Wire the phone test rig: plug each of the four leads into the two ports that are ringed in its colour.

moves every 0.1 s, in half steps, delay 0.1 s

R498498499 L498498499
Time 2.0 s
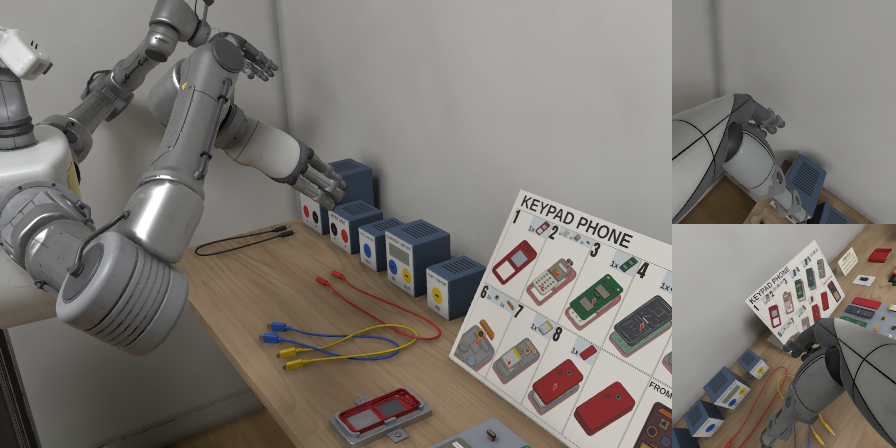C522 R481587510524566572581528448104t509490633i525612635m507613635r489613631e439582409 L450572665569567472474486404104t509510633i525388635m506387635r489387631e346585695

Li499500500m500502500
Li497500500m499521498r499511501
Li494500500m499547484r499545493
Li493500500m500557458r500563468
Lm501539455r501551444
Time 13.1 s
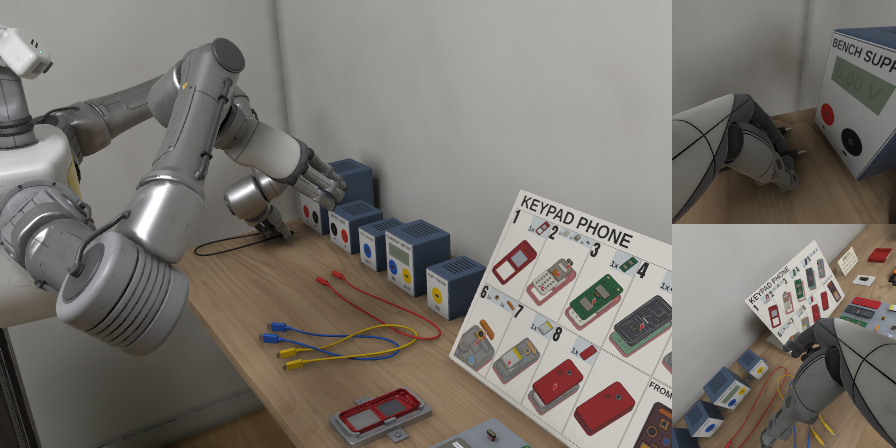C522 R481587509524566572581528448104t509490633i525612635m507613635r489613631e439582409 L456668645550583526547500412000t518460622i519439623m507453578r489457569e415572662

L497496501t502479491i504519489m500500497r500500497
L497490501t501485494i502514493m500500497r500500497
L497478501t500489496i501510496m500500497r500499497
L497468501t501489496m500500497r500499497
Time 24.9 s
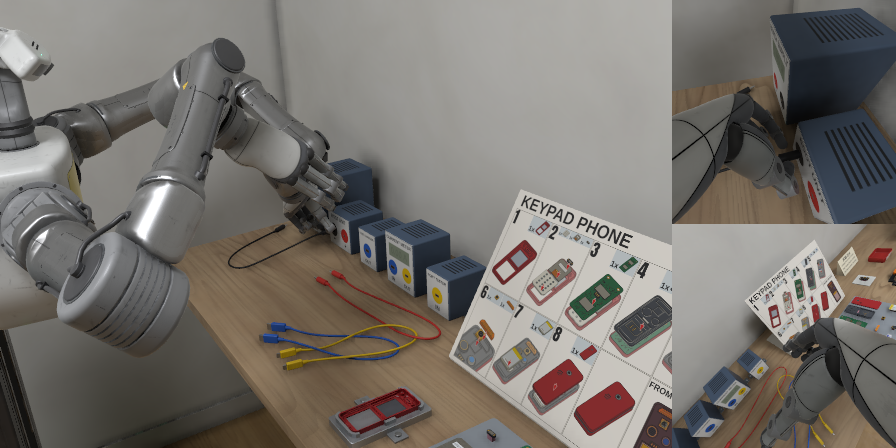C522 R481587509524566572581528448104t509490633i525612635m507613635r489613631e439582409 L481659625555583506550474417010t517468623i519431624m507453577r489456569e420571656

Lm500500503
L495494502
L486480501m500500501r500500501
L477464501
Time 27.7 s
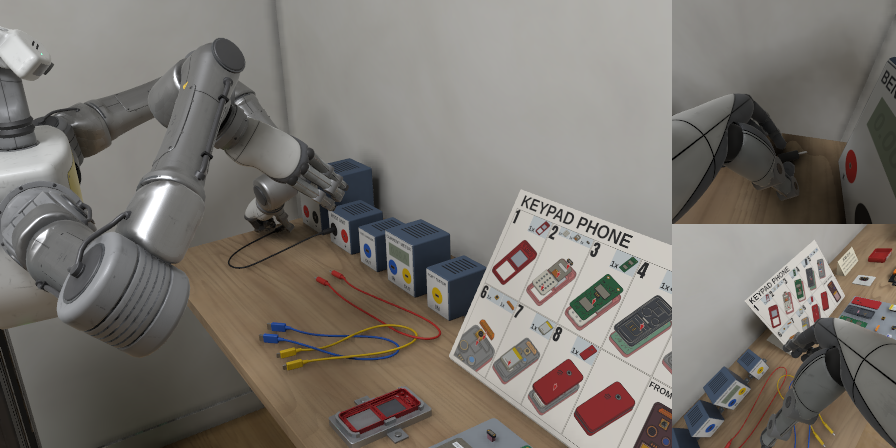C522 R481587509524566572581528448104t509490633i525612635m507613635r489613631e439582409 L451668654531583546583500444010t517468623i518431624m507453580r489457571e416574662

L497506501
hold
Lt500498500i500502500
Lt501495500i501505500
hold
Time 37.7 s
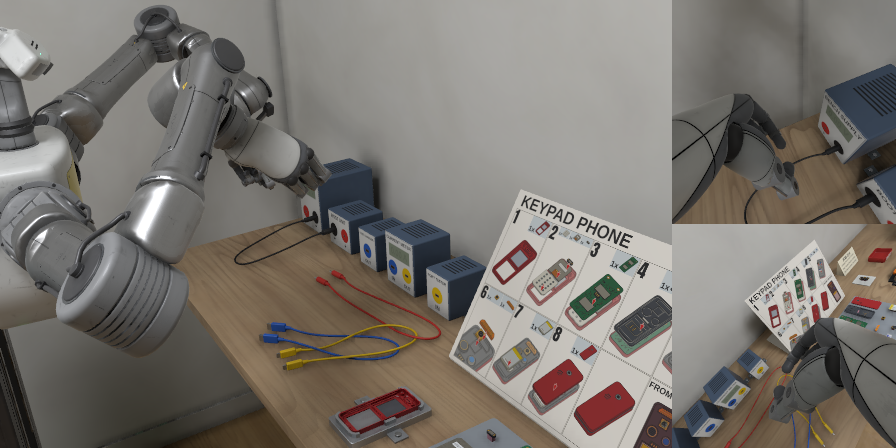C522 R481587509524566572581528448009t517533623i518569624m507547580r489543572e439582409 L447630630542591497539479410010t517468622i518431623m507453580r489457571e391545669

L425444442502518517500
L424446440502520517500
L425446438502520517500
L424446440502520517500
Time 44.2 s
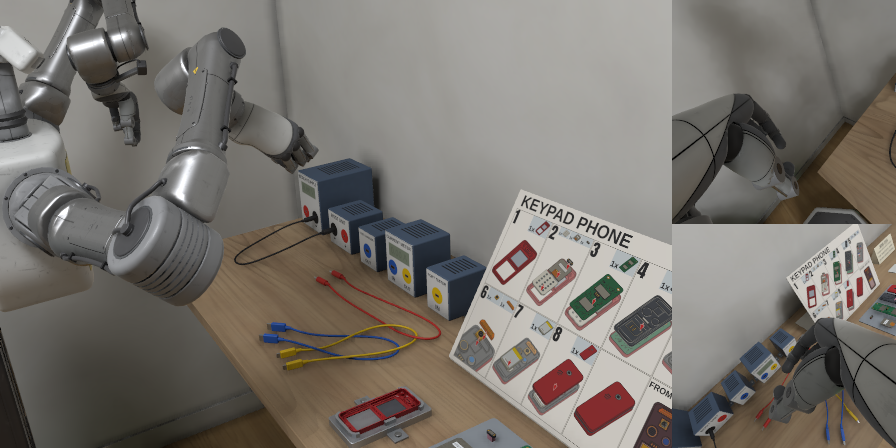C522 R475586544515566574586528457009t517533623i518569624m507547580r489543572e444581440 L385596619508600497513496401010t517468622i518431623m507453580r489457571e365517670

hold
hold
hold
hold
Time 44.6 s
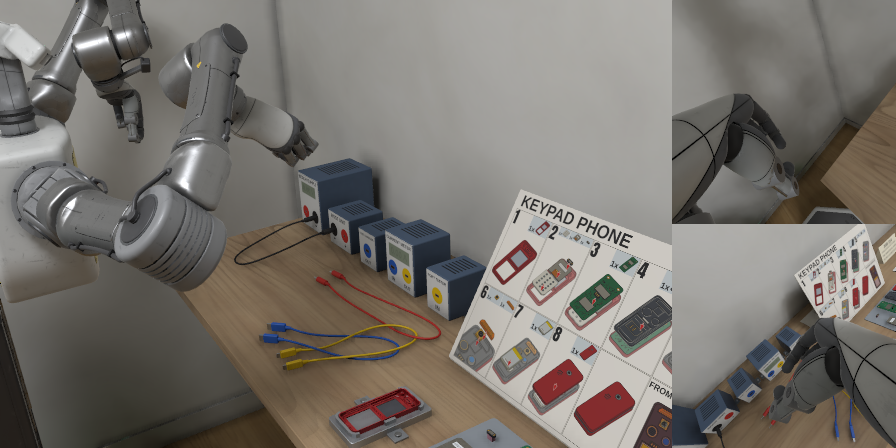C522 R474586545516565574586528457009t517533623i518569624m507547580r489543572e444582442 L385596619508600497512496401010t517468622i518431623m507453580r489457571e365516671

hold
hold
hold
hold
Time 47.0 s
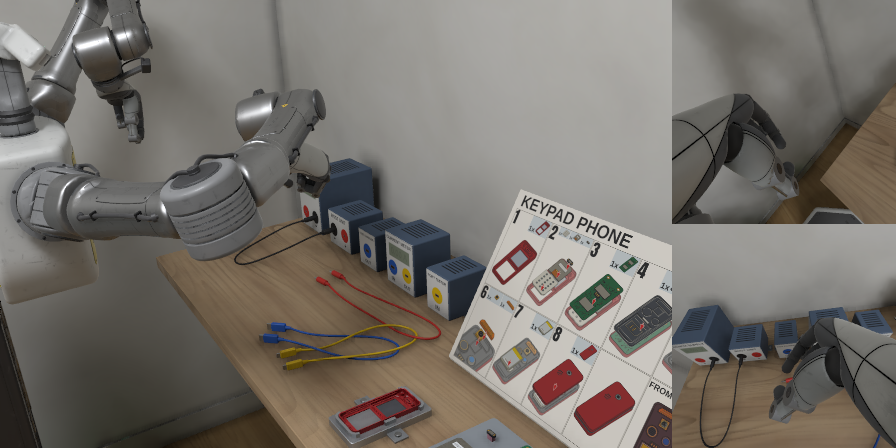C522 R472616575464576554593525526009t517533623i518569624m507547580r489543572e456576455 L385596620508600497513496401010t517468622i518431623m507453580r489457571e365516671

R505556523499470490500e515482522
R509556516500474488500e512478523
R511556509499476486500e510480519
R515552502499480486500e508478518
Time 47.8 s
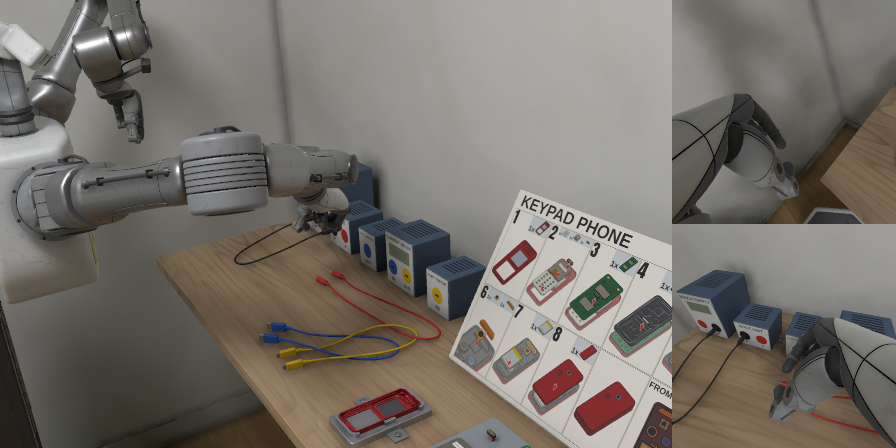C522 R479639576464584540583509555009t517533623i518569624m507547580r489543572e459567462 L385596620508600497513496401010t517468622i518431623m507453580r489457571e365516671

R520532481497492485500e501482510
R518526480496492486500e501484510
R514522483497494489500e501484507
R512516486497496489500e501488507
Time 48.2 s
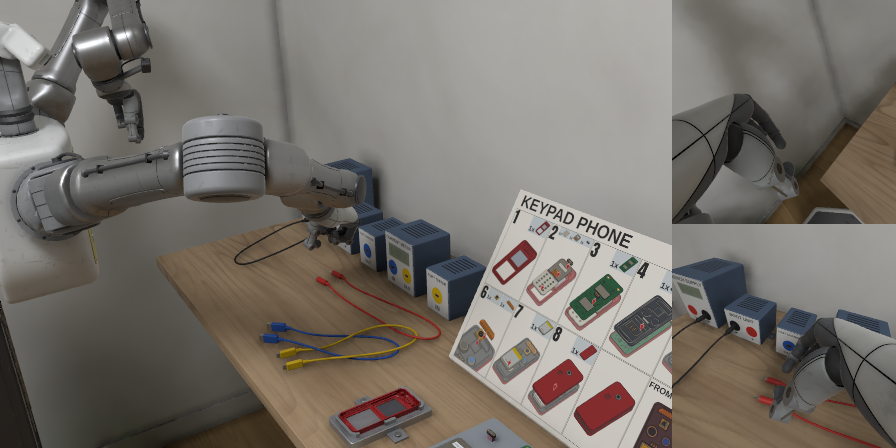C522 R483645572470588536580503559009t517533623i518569624m507547580r489543572e459564463 L385596620508600497513496401010t517468622i518431623m507453580r489457571e365516671

R509510489498498492500e502494505
R504506493498498495500e503496504
hold
hold
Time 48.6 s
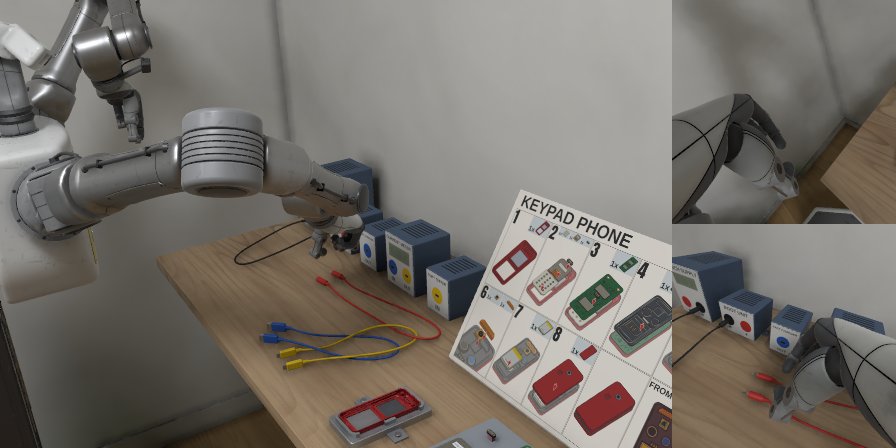C522 R485647570473590535580500561009t517533623i518569624m507547580r489543572e458562463 L385596620508600497513496401010t517468622i518431623m507453580r489457571e365516671

R497498501
hold
R497504501
R496526503
R498548503
R499548502
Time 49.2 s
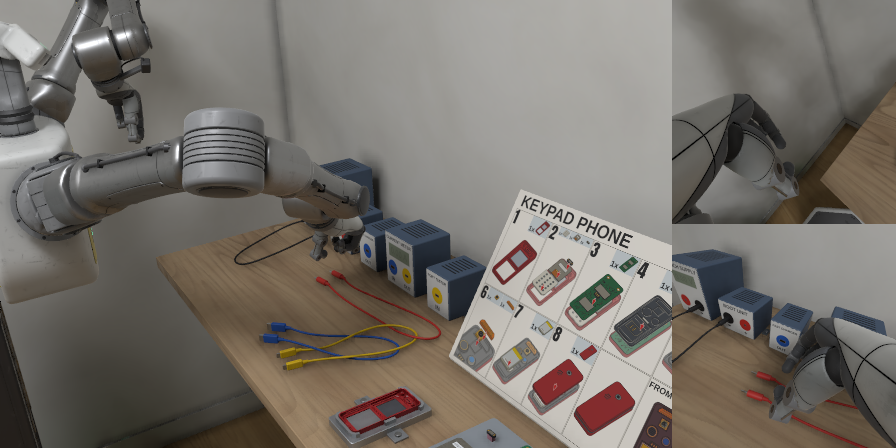C522 R485651570473590535579500561009t517533623i518569624m507547580r489543572e461564466 L385596620508600497513496401010t517468622i518431623m507453580r489457571e365516671

R497532501
R497514501
hold
hold
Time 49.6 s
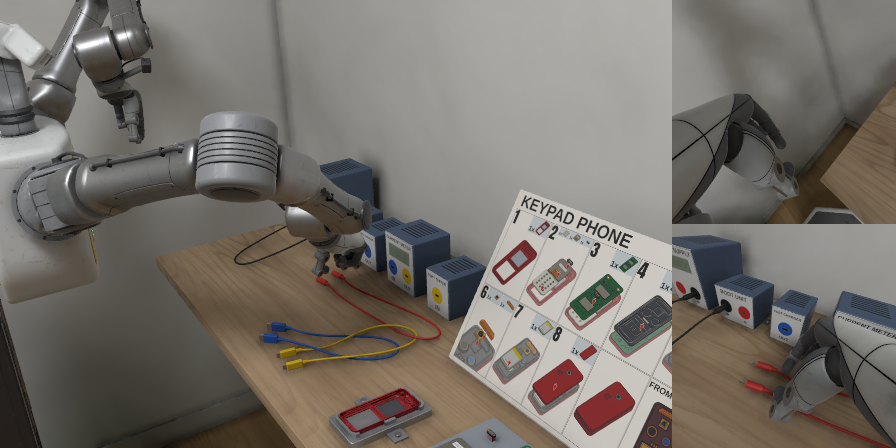C522 R485657571473590535579500561009t517533623i518569624m507547580r489543572e462565467 L385596620508600497513496401010t517468622i518431623m507453580r489457571e365516671

hold
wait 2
R496498503
hold
R496498503
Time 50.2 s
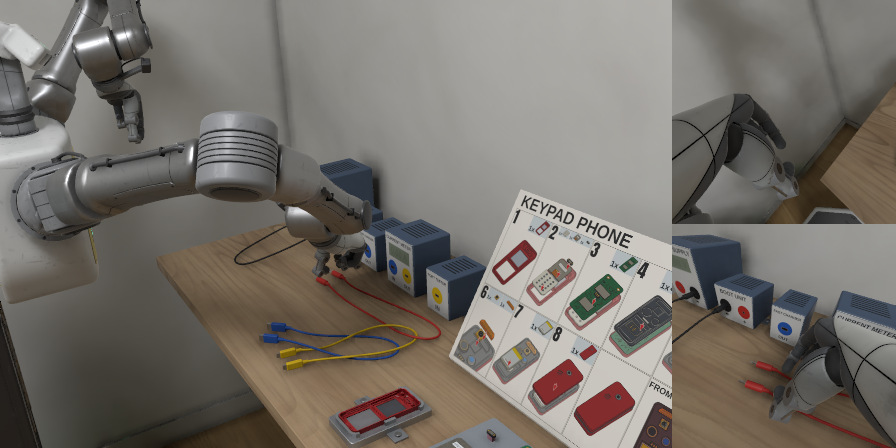C522 R485657571473590535580500561009t517533623i518569624m507547580r489543572e462565468 L385596620508600497513496401010t517468622i518431623m507453580r489457571e365516671

hold
hold
R485504515
R475510529
R465516542
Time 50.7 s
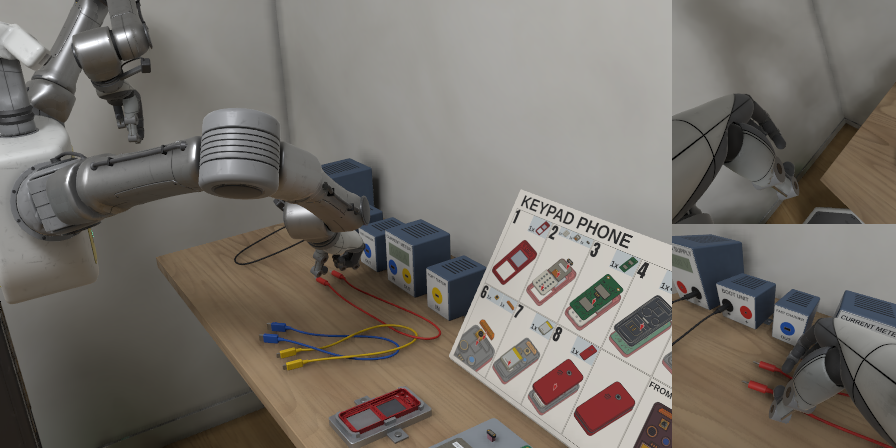C522 R483659573473590535579500561009t517533623i518569624m507547580r489543572e464564471 L385596620508600497513496401010t517468622i518431623m507453580r489457571e365516671

R462520548
R463524546498502499500
R465526542
R472526535
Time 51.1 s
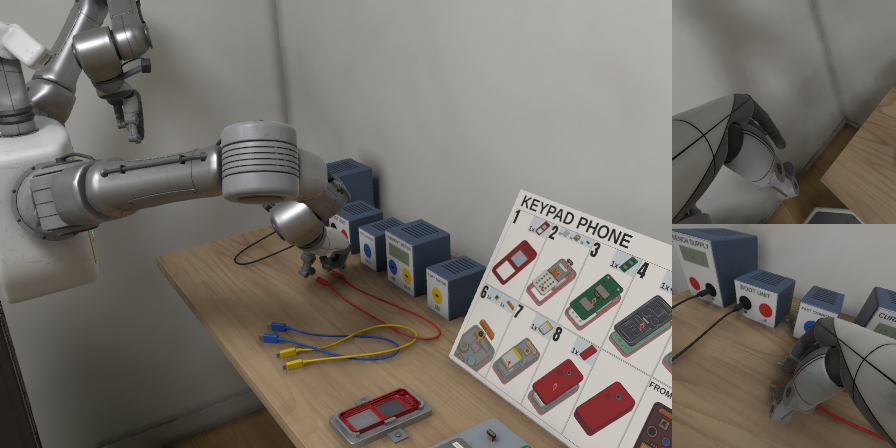C522 R476664583473590535580500560009t517533623i518569624m507547580r489543572e469573477 L385596620508600497513496401010t517468622i518431623m507453580r489457571e365516671

R480524523
R489520512
R495514502
R504506489
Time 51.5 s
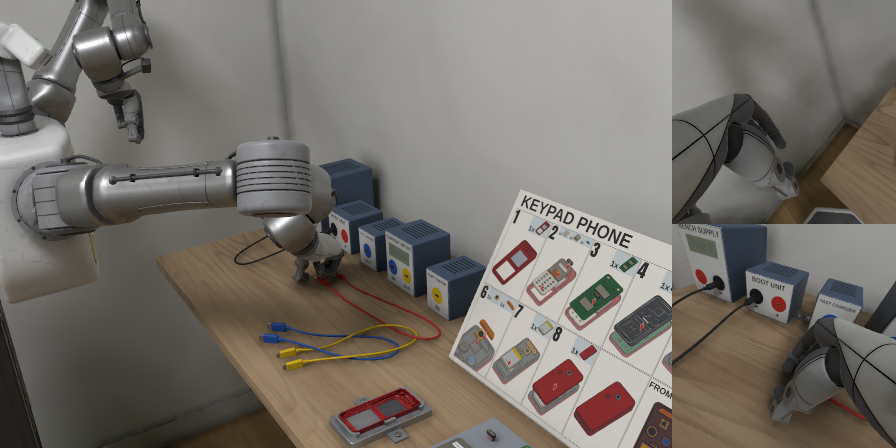C522 R474668586474590535580500560009t517533623i518569624m507547580r489543572e472578479 L385596620508600497513496401010t517468622i518431623m507453580r489457571e365516671

R514502478t500499500
R521502470
R523502467
R521502470
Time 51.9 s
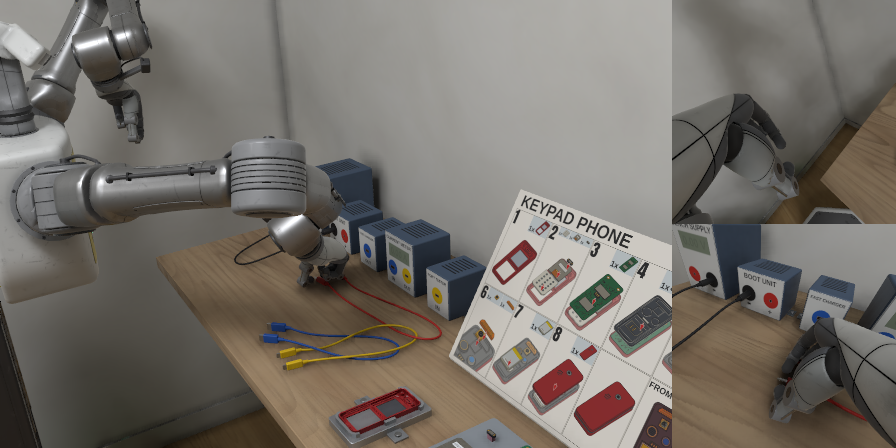C522 R478668581474590535580500560009t517533622i518569624m507547580r489543572e470576476 L385596620508600497513496401010t517468622i518431623m507453580r489457571e365516671

R513502480
R507502488i499501500
Rt500498500i499502500
hold
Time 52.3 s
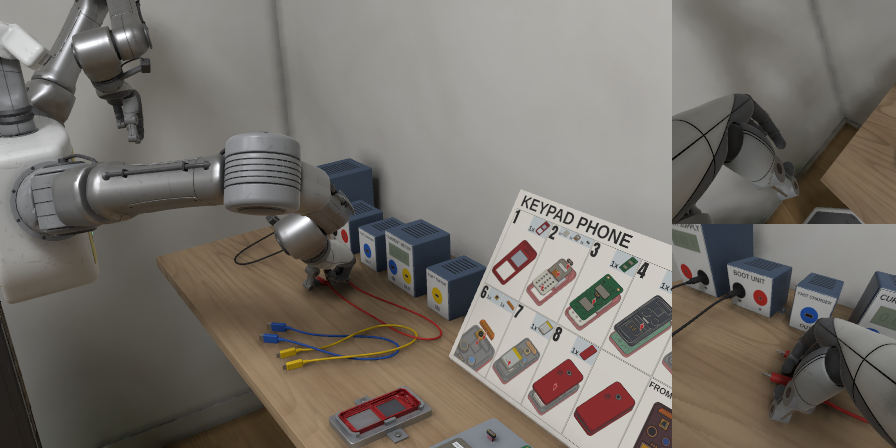C522 R480669578474590535580500560009t517533622i518569623m507547580r489543572e469574475 L385596620508600497513496401010t517468622i518431623m507453580r489457571e365516671

hold
Ri499502501
Rt500500501i500499500r500500499
Rt500508498i501492497m500500498r500500498
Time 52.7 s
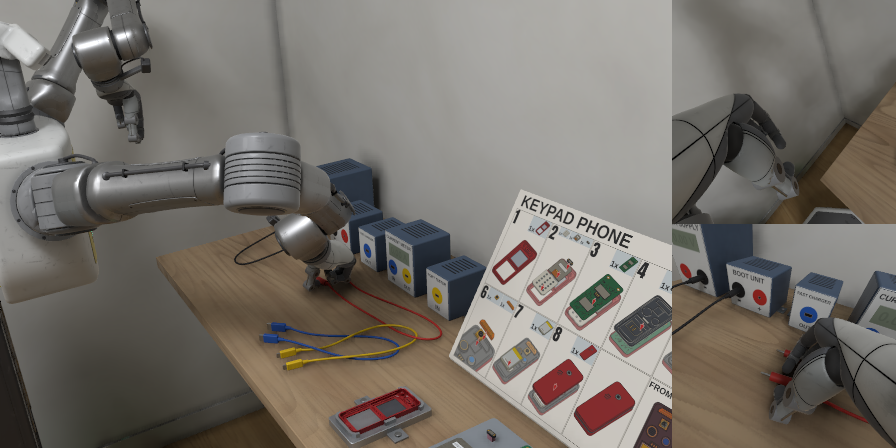C522 R480669578474590535580500560009t517532622i518569623m507547580r489543572e469574475 L385596620508600497513496401010t517468622i518431623m507453580r489457571e365516671

Rt501517495i503483493m500500496r500500497
Rt503525490i505477488r500500497
Rt501519493i503484492m500500497r500500497
R497494501t501514496i502488495m500500497r500500497
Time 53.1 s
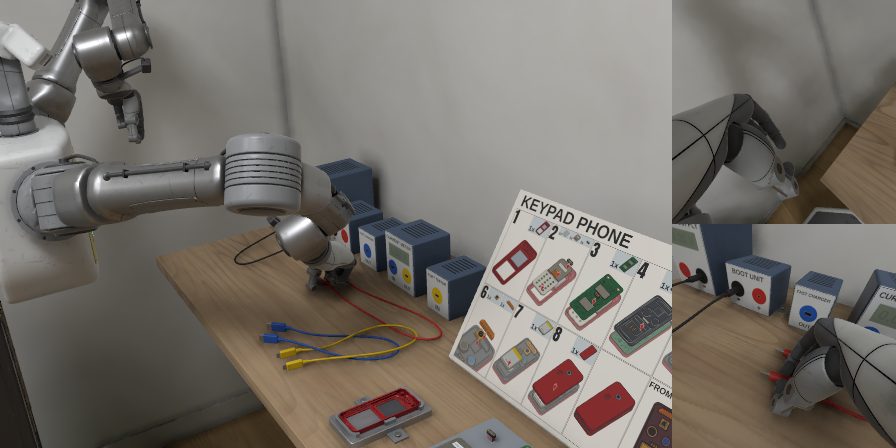C522 R480669578474590535580500560000t518540620i520561620m507547576r489543568e469574474 L385596620508600497513496401010t517468622i518431623m507453580r489457571e365516671

R497488501t500508498i501493498m500500497r500500497
R497480501t500507498m500500497r500500497
R497468501t500507497m500500497r500501497e495472504
R496460503t501509497i502490496m500500497r500501497e493464508
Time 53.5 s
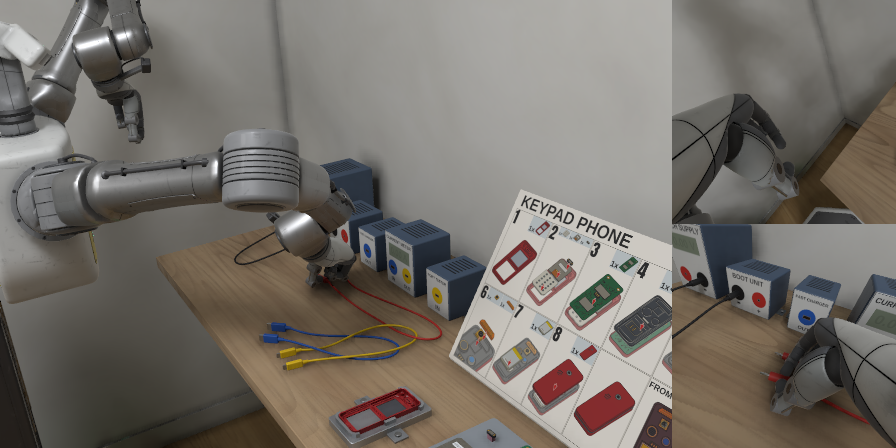C522 R480665578474590535580500560000t518540621i519561622m507547572r489544564e468571474 L385596620508600497513496401010t517468622i518431623m507453580r489457571e365516671

R496458503t501509497m500500497r500501497
R497468501t500510497m500501497r500501498
Rt500511496r500501499
R497496501t501511496m500501499r500502499
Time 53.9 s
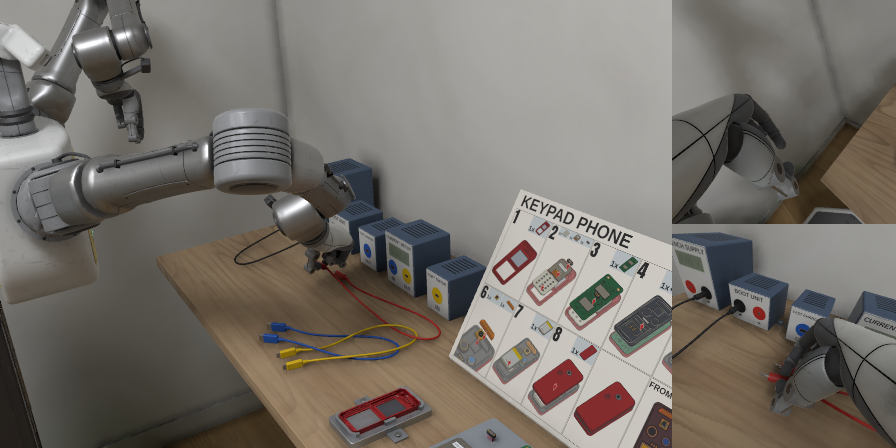C522 R480659578474590535580500560000t518540622i520561622m507548568r489545561e466566474 L385596620508600497513496401010t517468622i518431623m507453580r489457571e365516671

Rt501511496i502490495m500501499
Rt501511496
R495494502500504500500t501511496i501490495
R495486504496512503500
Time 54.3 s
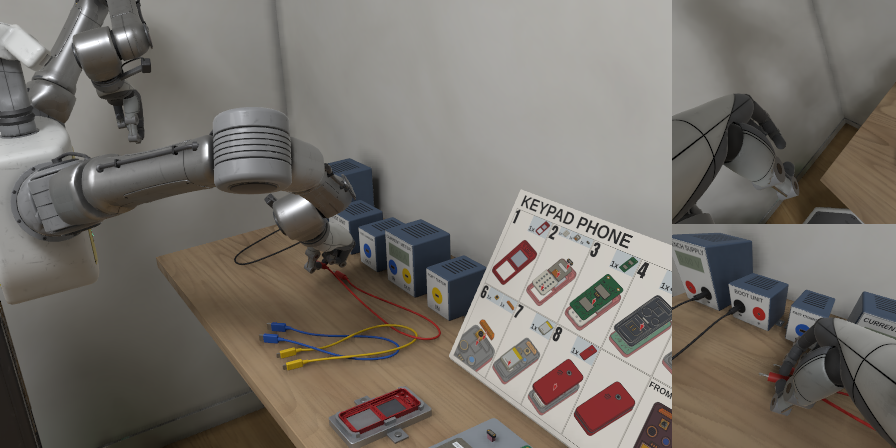C522 R480659578474590535580500559000t518540622i521561622m507549567r489547560e466566474 L385596620508600497513496401010t517468622i518431623m507453580r489457571e365516671

R491478511493520505500
R486470524490528506500
R482470533490534506500t501512495i502488494
R480472539491536504500t502515494i503486493
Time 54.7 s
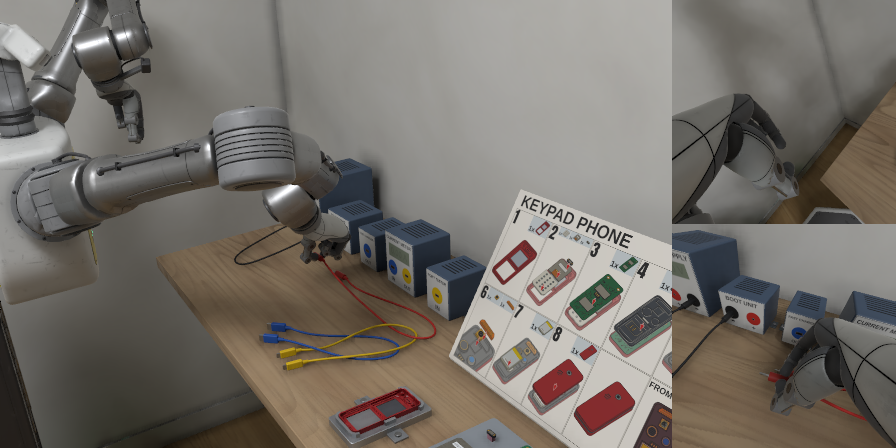C522 R478654582477591534590507543000t518540622i519561622m507549567r489547560e468565478 L385596620508600497513496401010t517468622i518431623m507453580r489457571e365516671

R478476545494538503500t502517492i503484491
R474478547494538503500t502520491i502482489
R470480550495538502500t503523489i501480487
R469484552497538501500t503525488i502478486e524490600
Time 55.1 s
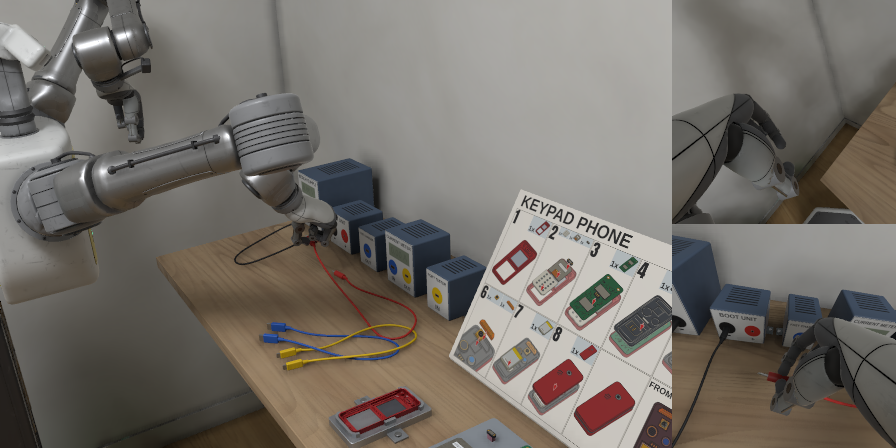C522 R474650591484592536598511517000t518540622i521560622m507549567r489547560e473564492 L385596620508600497513496401010t517468622i518431623m507453580r489457571e365516671

R467488555497538501500t503524488
R466490557497536501500t503524488
R466492557497536501500t503524488
R469496556500538500500t503524488
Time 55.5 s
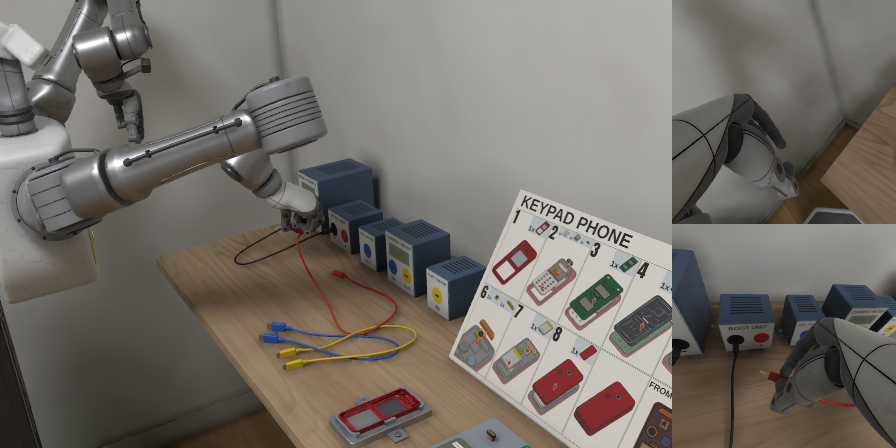C522 R468648603493592538599512490000t518541622i519560623m507549567r489547560e476563515 L385596620508600497513496401010t517468622i518431623m507453580r489457571e365516671

R467498555501538498500t503524488
R468500558501538498500t503524488
R467502559501538498500t503524488
R470504559504538497500t503524488
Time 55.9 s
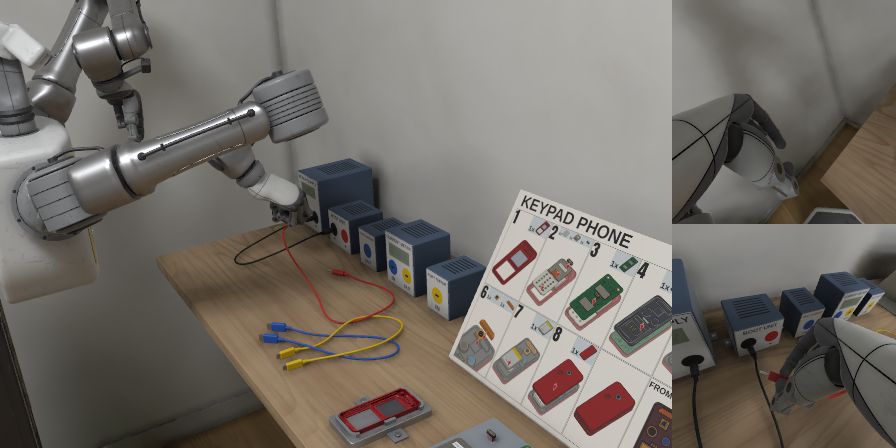C522 R462648615504592539592511463000t518541622i519560623m507549567r489547560e474565538 L385596620508600497513496401010t517468622i518431623m507453580r489457571e365516671

R470506559504536497500t503524488
R471510557504536497500t503524488i505477485
R473512558502538497500t503524488
R474512559502538497500t503524488
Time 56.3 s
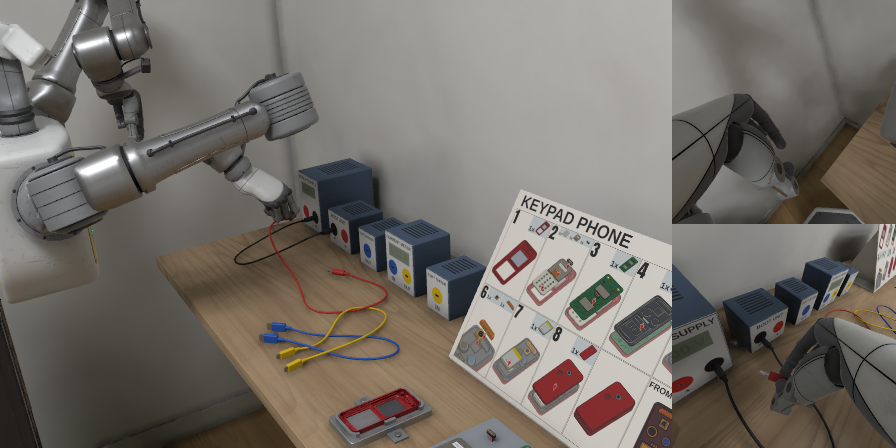C522 R457650627517591538579511439000t518540622i519560623m507549567r489547560e469571559 L385596620508600497513496401010t517468622i518431623m507453580r489457571e365516671

R479514559503536495500t503524488e456524588
R481518558505536496500t503524488e448512586
R486520558505536496500t503524488e442510584
R492520560503536495500t503524488e446530577
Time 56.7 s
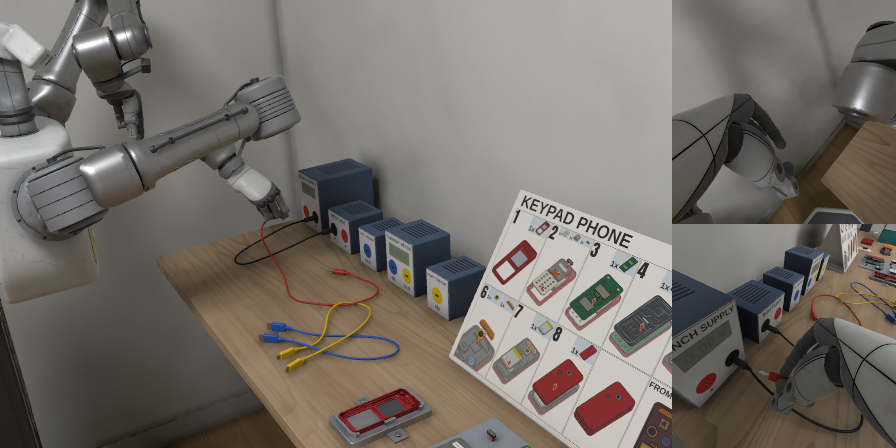C522 R453654640530589533560510421000t518540622i519560623m507549567r489547560e458574577 L385596620508600497513496401010t517468622i518431623m507453580r489457571e365516671

R501522556501532494500t503524488e453544565
R510524549502524497500t503524488e460542551
R518520537502514497500t503524488
R522514526t503524488
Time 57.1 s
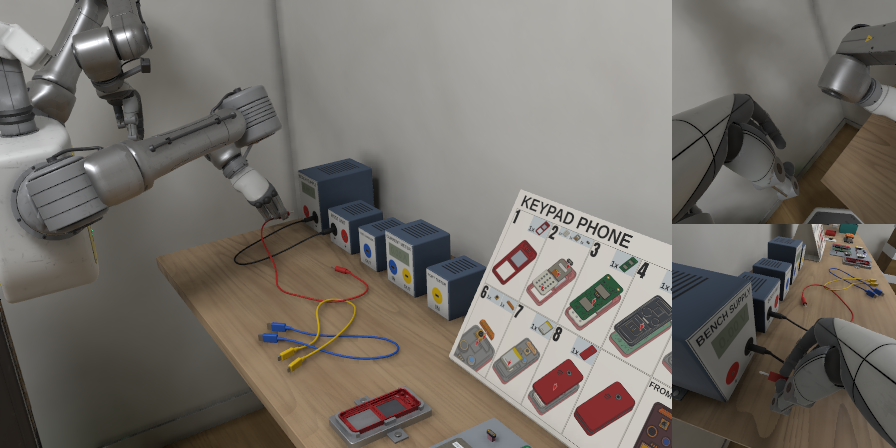C522 R455659651538589527544508411000t518540622i519560623m507549567r489547560e449581588 L385596621508600497513496401010t517468622i518431623m507453580r489457571e365516671

R517508514t503524488
Rt503522489i505479486
Rt502517493i503484491m500500499r500500499
R499498497t501511495i502489494
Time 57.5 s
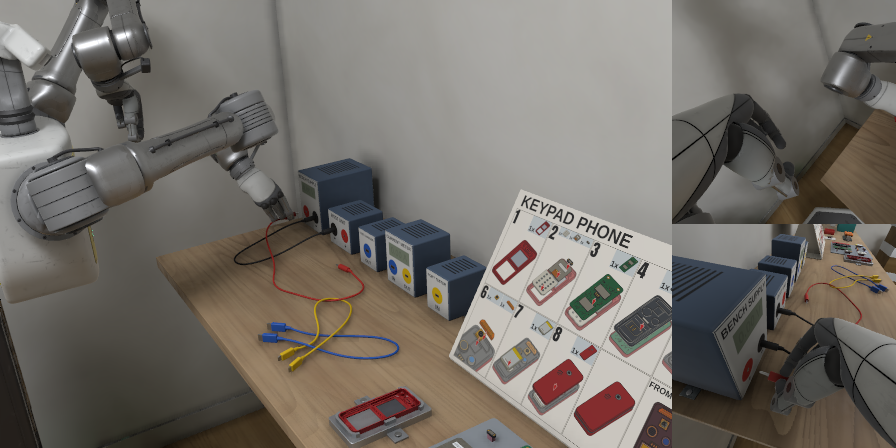C522 R458660653538588527544508411000t518540622i519560623m507549567r489547560e448583589 L385596620508600497513496401010t517468622i518431623m507453580r489457571e365516671

Rt501510496i502490495
Rt501511496
Rt501511496m500500501r500500501
R501498494
